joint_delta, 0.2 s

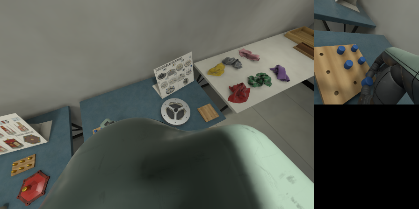R joints -24 -11 112 3 -64 -6, 452 201 825, 0 0 -100, 87 49 0, 6, tips 22 37 128, 24 72 130, 8 53 80, -13 49 71. Torso joints 717. Base. Camera 86 -29 1678, 41 -22 -89, -47 -88 0

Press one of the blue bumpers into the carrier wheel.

R563484530513485480494t501509496i502490496m500500497r500501497 B500500500
